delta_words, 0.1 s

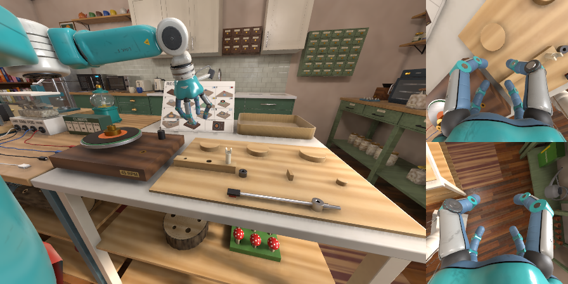R 533 -55 -67, 40 87 28, 36 13 -92, 76, tips 0 -45 123, 44 0 123, 0 44 123, -45 0 123. L -57 107 461, 16 93 32, 98 -10 -17, 45, tips 0 29 123, 29 0 123, 0 -29 123, -29 0 123. Base. Head 40 23. Camera 267, 0 39 92, 100 0 0

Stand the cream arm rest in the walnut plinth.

R right 0 close 1t500500500i500500500m500500500r500500500 L right 38 near 30 tipnear 6 cw 6 tipleft 3 open 1t500500500i499500500m500500500r500500500 B500500500 E500500
